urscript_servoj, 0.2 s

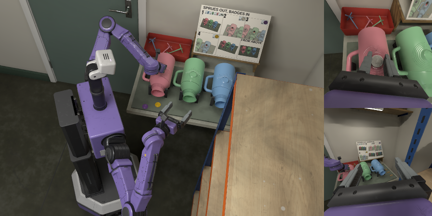R joints 150 97 87 138 90 56 -3, 381 -215 481, 81 59 -7, 59 -78 20, 94. L joints 142 51 47 131 36 111 81, 476 286 178, 50 51 -71, 71 -70 0, 34. Torso joints 638. Base. Camera -5 -954 1777, 20 50 -84, 95 -32 4
servoj([2.6194, 1.6914, 1.5208, 2.4160, 1.5670, 0.9764, -0.0506]) # right
rq_move(0) # right
servoj([2.4719, 0.8955, 0.8178, 2.2925, 0.6301, 1.9302, 1.4066]) # left
rq_move(162) # left
set_torso([0.638])
set_base([0.000, 0.000, 0.0000])

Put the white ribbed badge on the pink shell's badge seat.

servoj([2.6195, 1.6907, 1.5210, 2.4164, 1.5663, 0.9764, -0.0494]) # right
servoj([2.4611, 0.8958, 0.8121, 2.2958, 0.6206, 1.9234, 1.4198]) # left
rq_move(124) # left
set_base([0.000, 0.000, -0.0002])
